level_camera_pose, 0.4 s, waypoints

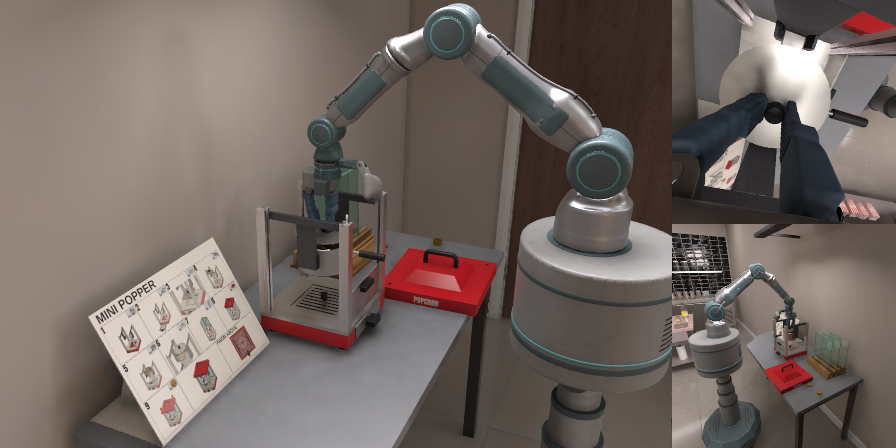R -21 688 1609, 0 100 0, 91 0 -41, 22. Base. Camera 959, 0 39 92, 100 0 0
R495672652500600500591500459022 B500500500

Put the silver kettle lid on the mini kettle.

R495674652500600500591500459000
